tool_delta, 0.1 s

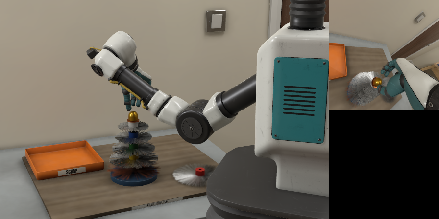R -96 454 1532, 0 100 0, 36 0 93, 34, tips 15 23 124, 24 71 125, 7 71 125, -10 40 66, -22 39 59. Base. Camera 1468, 0 29 96, 100 0 0

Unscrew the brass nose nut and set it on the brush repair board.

R500500505500500501499t500500500i500500499m500500500r500500501l500499500 B500500500
